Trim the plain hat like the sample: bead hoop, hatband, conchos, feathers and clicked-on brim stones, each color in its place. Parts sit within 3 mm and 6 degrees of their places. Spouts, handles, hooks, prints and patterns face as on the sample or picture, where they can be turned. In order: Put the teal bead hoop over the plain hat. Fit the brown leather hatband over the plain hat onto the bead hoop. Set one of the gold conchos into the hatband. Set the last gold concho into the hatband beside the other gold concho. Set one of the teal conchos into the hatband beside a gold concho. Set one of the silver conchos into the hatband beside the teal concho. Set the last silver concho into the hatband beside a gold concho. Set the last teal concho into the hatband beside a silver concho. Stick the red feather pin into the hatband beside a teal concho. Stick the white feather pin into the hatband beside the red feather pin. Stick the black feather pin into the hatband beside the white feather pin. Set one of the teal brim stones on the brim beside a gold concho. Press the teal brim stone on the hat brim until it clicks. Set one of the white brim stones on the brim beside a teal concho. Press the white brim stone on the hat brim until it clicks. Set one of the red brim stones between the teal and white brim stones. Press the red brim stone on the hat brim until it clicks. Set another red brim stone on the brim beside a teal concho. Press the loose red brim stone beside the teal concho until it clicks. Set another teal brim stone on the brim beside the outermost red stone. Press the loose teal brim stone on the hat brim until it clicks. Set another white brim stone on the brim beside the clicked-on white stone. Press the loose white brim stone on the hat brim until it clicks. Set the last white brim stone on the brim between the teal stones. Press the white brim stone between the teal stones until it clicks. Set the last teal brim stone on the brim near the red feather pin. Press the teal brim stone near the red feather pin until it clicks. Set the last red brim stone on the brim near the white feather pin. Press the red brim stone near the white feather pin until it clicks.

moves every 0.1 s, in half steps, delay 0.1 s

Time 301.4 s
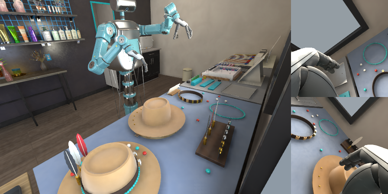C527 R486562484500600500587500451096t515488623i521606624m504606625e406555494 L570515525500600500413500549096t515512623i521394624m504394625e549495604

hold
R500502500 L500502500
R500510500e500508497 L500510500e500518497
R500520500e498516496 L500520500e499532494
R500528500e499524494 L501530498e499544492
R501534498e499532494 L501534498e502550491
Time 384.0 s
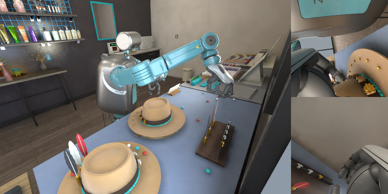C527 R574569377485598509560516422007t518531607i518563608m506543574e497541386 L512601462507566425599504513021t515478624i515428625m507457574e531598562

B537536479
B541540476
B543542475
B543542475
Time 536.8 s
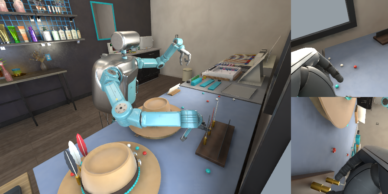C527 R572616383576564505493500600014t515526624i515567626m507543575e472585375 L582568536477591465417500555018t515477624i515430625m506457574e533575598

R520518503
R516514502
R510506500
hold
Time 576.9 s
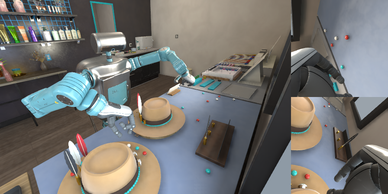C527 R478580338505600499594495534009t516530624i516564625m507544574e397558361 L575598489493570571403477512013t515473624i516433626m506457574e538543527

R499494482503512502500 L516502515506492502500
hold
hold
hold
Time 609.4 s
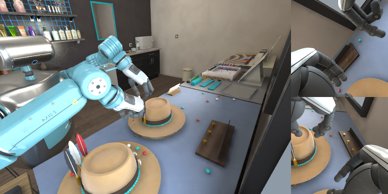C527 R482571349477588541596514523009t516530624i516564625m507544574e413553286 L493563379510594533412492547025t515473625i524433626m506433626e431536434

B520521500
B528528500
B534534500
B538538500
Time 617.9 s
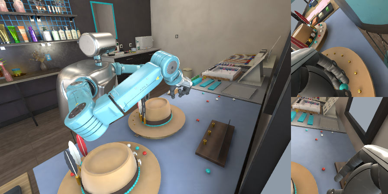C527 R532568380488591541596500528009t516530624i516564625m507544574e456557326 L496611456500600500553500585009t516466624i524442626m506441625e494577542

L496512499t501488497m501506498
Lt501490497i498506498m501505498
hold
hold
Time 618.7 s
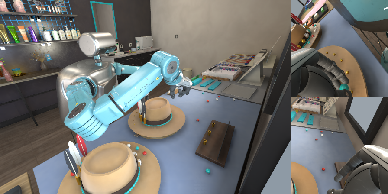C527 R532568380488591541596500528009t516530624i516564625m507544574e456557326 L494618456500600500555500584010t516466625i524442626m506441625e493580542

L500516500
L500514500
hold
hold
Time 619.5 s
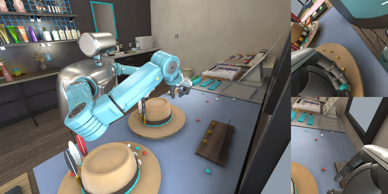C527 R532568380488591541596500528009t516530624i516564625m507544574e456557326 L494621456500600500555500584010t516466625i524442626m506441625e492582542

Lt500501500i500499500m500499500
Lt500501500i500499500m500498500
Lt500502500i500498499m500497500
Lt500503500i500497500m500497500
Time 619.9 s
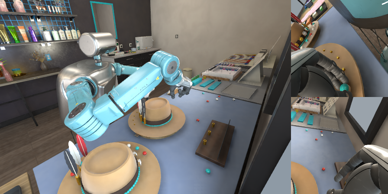C527 R532568380488591541596500528009t516530624i516564625m507544574e456557326 L495621456500600500555500584014t516468625i524440626m506439626e492582542

Li500497500
Lt500501500
hold
Lt499499500
L498494499
L498482499
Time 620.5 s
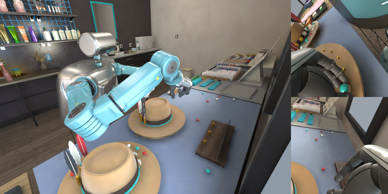C527 R532568380488591541596500528009t516530624i516564625m507544574e456557326 L495621456500600500555500584019t516471625i524436626m506437626e492582542

L500480497
L501488498
hold
hold
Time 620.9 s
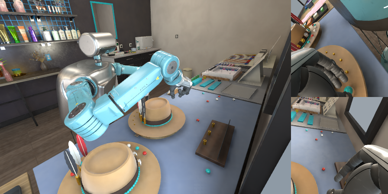C527 R532568380488591541596500528009t516530624i516564625m507544574e456557326 L494618456500600500555500584019t515470625i524436626m506437626e493581542

hold
Lt500494500i500507500m500505500
hold
Lt500494499i500508499m500506499
Lt500494499i500508499m500506499
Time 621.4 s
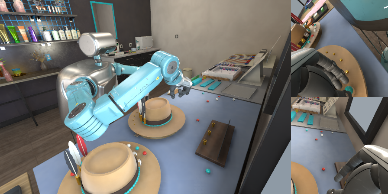C527 R532568380488591541596500528009t516530624i516564625m507544574e456557326 L494618456500600500555500584010t515466625i524441626m506440626e493581542

Lt500495500m500505500
Li500504500m500504500
Lt500496500m500504500
Lt500496499i499503499m500502499
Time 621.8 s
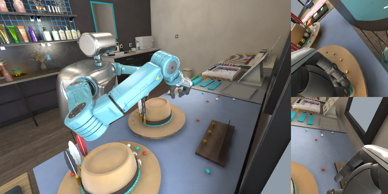C527 R532568380488591541596500528009t516530624i516564625m507544574e456557326 L494618456500600500555500584000t515460625i524449626m506447625e493581542

L500504500t501487495i498507497m500506497
L500512500t503477490i497511495m499510495
L500518500t502485494i498507497m499507497
L500524500t501491497i498506498m500503499
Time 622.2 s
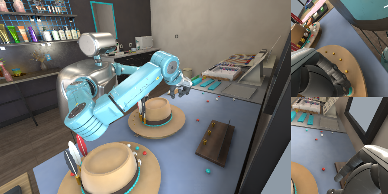C527 R532568380488591541596500528009t516530624i516564625m507544574e456557326 L494618456500600500555500584000t515457624i524450625m506450624e493581542

R500502500 L498526499t501495498i499503499m501500500
L500526500
Lt501494498
hold
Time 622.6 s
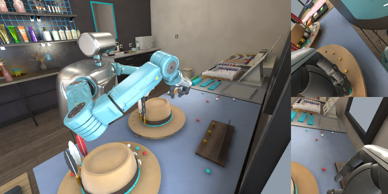C527 R532568381488591541596500528009t516530624i516564625m507544574e456557326 L494619456501600499555500584000t515459624i525451625m506452623e493581542

hold
L500508500t501495499i499501500m500498501
L500488503t500503500i500495501m500491502
L506468509500494503500t500512500i501487501m500485502
L515452519500486500500t500515500i501483501m500485501
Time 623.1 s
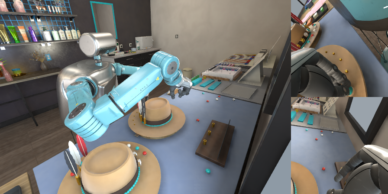C527 R532568380488591541596500528009t516530624i516564625m507544574e456557326 L495617456500600500554500584000t515460624i524448626m506446625e493581542

L533464543500472500500i500485500e483472545
L550482563500460500500i499494499e468478566
L561490579500450500500e456484574
R500500500 L567490584500444500500e450486572
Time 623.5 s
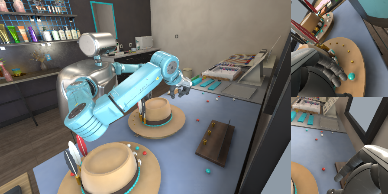C527 R532568380488591541596500528009t516530624i516564625m507544574e456557326 L503611466500600500534500594025t515473624i524433626m506434625e489576551

L570490586500442500500e450486565
L569492588500442500500e452486556
L569492588500442500500e454486548
L570490586500442500500e460482540
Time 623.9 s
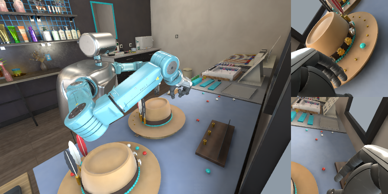C527 R532568380488591541596500528009t516530624i516564625m507544574e456557326 L518609485499600499491500600025t515473624i524434625m506433625e479573565

L570490586501442498500e466484532
L570490586501442498500
L569490588500442500500
L569490588500442500500
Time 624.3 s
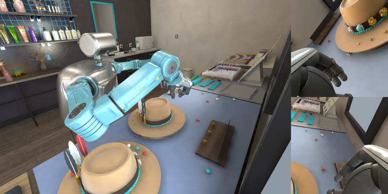C527 R532568380488591541596500528009t516530624i516564625m507544574e456557326 L533606503500600499450500587025t515473624i524434625m506433625e471570572

L569492588501442498500
L570492586501442498500
L570490586500442500500
L569490585500442500500
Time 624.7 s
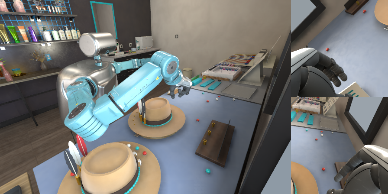C527 R532568380488591541596500528009t516530624i516564625m507544574e456557326 L548604522500600499418500558025t515473624i524434625m506433625e469569574

L569492585501442498500
L569492585503442500500e522488484
L570498586503442500500e526486479
L569506585501442498500
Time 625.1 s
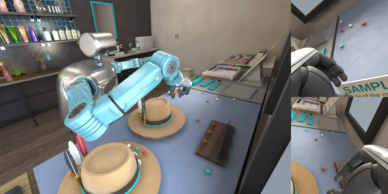C527 R532568380488591541596500528009t516530624i516564625m507544574e456557326 L563603540500600499402500518025t515473624i524434625m506433625e472567572

L567524581501446498500
L560540573501450498500
L546558555503462500500
L530568533503476500500
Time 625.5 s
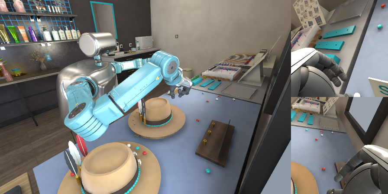C527 R532568380488591541596500528009t516530624i516564625m507544574e456557326 L576608557500600499402500480025t515473624i524433625m506433625e479567565

L516560515501488498500
L506544505
L502524501
hold
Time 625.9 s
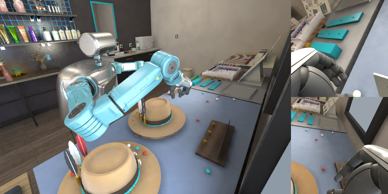C527 R532568380488591541596500528009t516530624i516564625m507544574e456557326 L579619561501600499404501472025t515473624i524433625m506433625e482572561

hold
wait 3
L500500497
hold
hold
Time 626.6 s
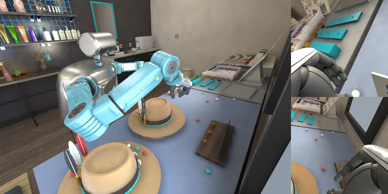C527 R532568380488591541596500528009t516530624i516564625m507544574e456557326 L579620560501600500404501472025t515473624i524433625m506433625e482572561

hold
L499514502500500503500
L497526500
L498536499
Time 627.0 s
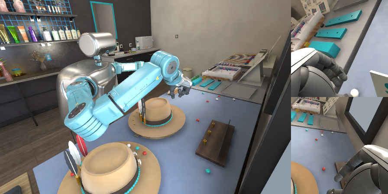C527 R532568380488591541596500528009t516530624i516564625m507544574e456557326 L579622560500600500404500472025t515473624i524433625m506433625e483573561

L500538500
L500534500
L500524500
L499512502
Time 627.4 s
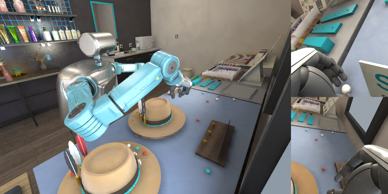C527 R532568380488591541596500528009t516530624i516564625m507544574e456557326 L578629560500600500404500472025t515473624i524433625m506433625e483576560

L499504502
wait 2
Lt500498500i500503500m500503500
Lt500496500i500505500m500505500
Lm500505500
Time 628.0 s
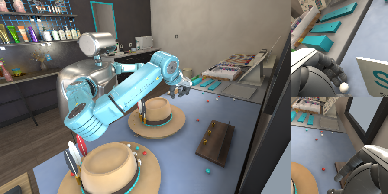C527 R532568380488591541596500528009t516530624i516564625m507544574e456557326 L578630560500600500404500472024t515473624i524434625m506434625e483576560

Lt500496500i500505500m500505500
Lt500497500i500505500m500505500
Lt500497500i500505500m500505500
Lt500501500i499506500m500505500
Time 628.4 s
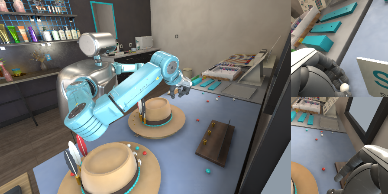C527 R532568380488591541596500528009t516530624i516564625m507544574e456557326 L578630560500600500404500472014t516469624i524440626m506440626e483576560

Lt500497499i499502499m500501499
Lt501491497i499503498m500502498
Lt501485496i499503498m500504497
Li499505498
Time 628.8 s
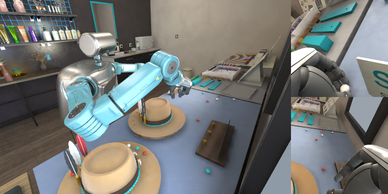C527 R532568380488591541596500528009t516530624i516564625m507544574e456557326 L578630560500600500404500472012t515469624i524442625m506442625e483576560

Lt501488497i499506498m500505498
L500496500
L501482498
L498466496500502500500m499506497
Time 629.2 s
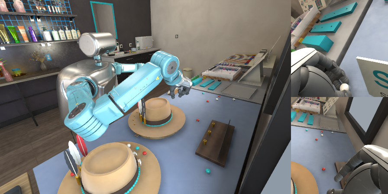C527 R532568380488591541596500528009t516530624i516564625m507544574e456557326 L578630560500600500404500472010t515467624i524442625m507442625e483576560

L488448486502508501500e489472517
L476434472502516501500
L461424453500528500500
L447422434499538502500
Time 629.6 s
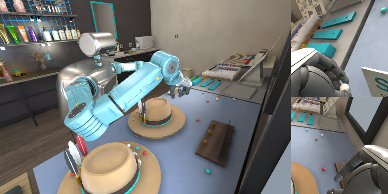C527 R532568380488591541596500528009t516530624i516564625m507544574e456557326 L576619557500600501403500478010t515467624i524442625m506442625e480572564

L437430422499546502500
L428442413499550502500
L423460406499554502500
L421472402499558502500
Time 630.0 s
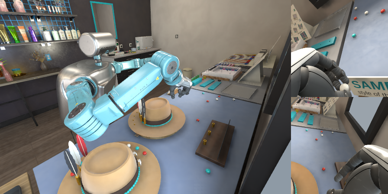C527 R532568380488591541596500528009t516530624i516564625m507544574e456557326 L563605542500600501400500509010t515467624i524442625m506442625e473568571

L418486400499558502500e482492514
L418494400499558502500
L419498398499558502500
L419500398499558502500
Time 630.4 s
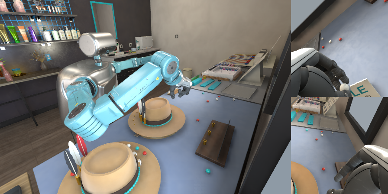C527 R532568380488591541596500528009t516530624i516564625m507544574e456557326 L546601521500600501413500549010t515467624i524442625m506442625e468566575

L419500398499560502500
L419500398499560502500
L419502398499558502500e529502479
L419502398499558502500
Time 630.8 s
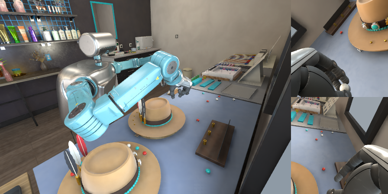C527 R532568380488591541596500528009t516530624i516564625m507544574e456557326 L528600500501600501441499581010t515467624i524442625m506442625e470568573

L419500398499558502500
L418502400499558502500
L418506400499558502500
L420512401499558502500
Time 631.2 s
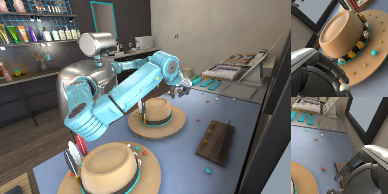C527 R532568380488591541596500528009t516530624i516564625m507544574e456557326 L511601479501600501480499598010t515467624i524442625m506442625e479569565

L421520402499558502500e557514422
L423528403499556502500e554516413
L426534409500552500500
L432538418500546500500
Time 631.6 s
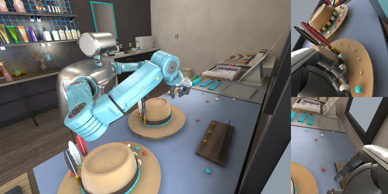C527 R532568380488591540596500528009t516530624i516564625m507544574e456557326 L494605458501600501522499597010t515467624i524442625m506442625e491572549

L445536433499538502500
L457534447499530502500
L471526463500522500500
L480516477498514499500
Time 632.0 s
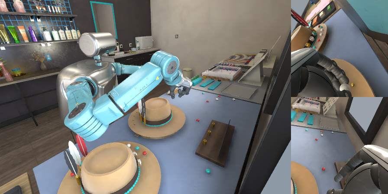C527 R532568380488591540596500528009t516530624i516564625m507544574e456557326 L481612443500600501550499587010t515467624i524442625m506442625e497578532

L490508490
L497504498500502500500
hold
hold
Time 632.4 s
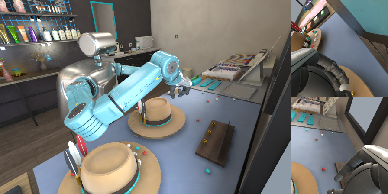C527 R532568380488591541596500528009t516530624i516564625m507544574e456557326 L479615440501600500555499583010t515467624i524442625m506442625e498579528

Lm500505499
hold
L502504501
L503516500
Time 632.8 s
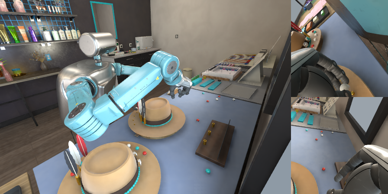C527 R532568380488591541596500528009t516530624i516564625m507544574e456557326 L479615440501600501555499583010t515467624i524442625m506442626e498579528

L501524498
L501522498
L501518498
L500514500
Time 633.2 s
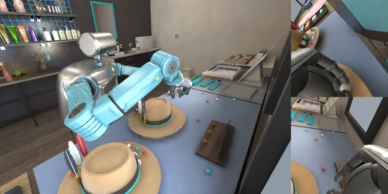C527 R532568380488591541596500528009t516530624i516564625m507544574e456557326 L479619440501600501555499583010t515467624i524442625m506442626e497582528

L500510500
hold
hold
hold
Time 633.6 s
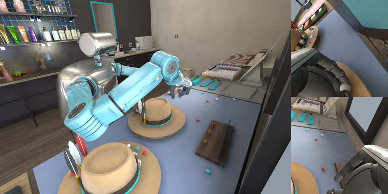C527 R532568380488591541596500528009t516530624i516564625m507544574e456557326 L479621439501600500555499583010t515467624i524442625m506442626e497583528

Lt500495498i499503499m500503498
Lt501500500i500501500m500501500
Lt500501500i500499500m500499500
Lt500501500i500498500m500498500
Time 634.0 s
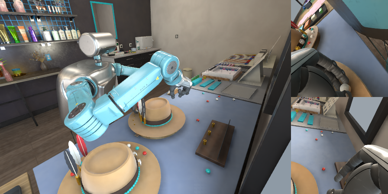C527 R532568380488591541596500528009t516530624i516564625m507544574e456557326 L479621439501600500555499583012t516468624i525441626m506441626e497583528

Lt500502500i500498500m500497500
Lt500502500i500498500
Li500498500m500498500
Lt500499500i500498500m500497500
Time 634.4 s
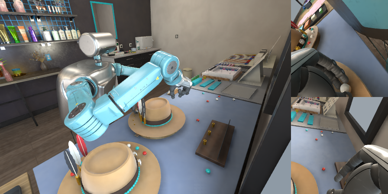C527 R532568380488591541596500528009t516530624i516564625m507544574e456557326 L479621439501600501555499583017t515470624i524438626m506438626e497583528

L500494500t500499500m500498499
L500482500i499499500
L498480499
L498488499t500501500
hold
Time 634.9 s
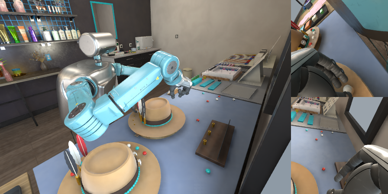C527 R532568380488591541596500528009t516530624i516564625m507544574e456557326 L479618439501600501555499583018t516469624i524437626m506436625e497581528

hold
hold
Lt500496500i500505500m500504500
hold
Lt500496500i500506500m501504500
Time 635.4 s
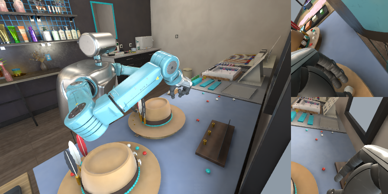C527 R532568380488591541596500528009t516530624i516564625m507544574e456557326 L479618439501600501555499583015t516469624i524439626m506438625e498581528

Lt500496500i500506500m501505500
Li500506500
Lt499496500i500506499m500505500
Lt499496500m500505500
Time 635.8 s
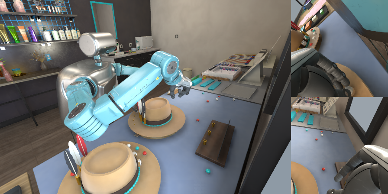C527 R532568380488591541596500528009t516530624i516564625m507544574e456557326 L479618439501600501555499583004t516464624i524446626m507444625e498581528

Lt500496500i500502500m500505500
L500504500t500496500
L500512500t500496500
L502520501t500496499i499503499m499502499e498504503
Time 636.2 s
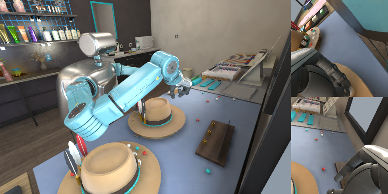C527 R532568380488591541596500528009t516530624i516564625m507544574e456557326 L479618439501600500555499583000t515460624i524449626m507449625e497581528

L502524501t501487495i498507497m499506497
L503526502t502483493i498509496m499507497
Lt501489496i499505498m500505499
Lt501494498i499503499m500501500
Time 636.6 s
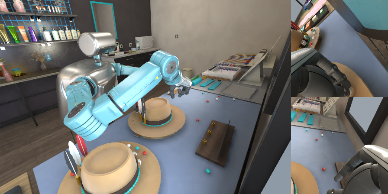C527 R532568381488591540596500528009t516530624i516564625m507544574e456557326 L479619439501600500555500583000t515459624i524451625m506452623e497581528

L500524503
hold
L500514503t500495498i499501499m500499501
L500500503t500502500i501494501m500491503
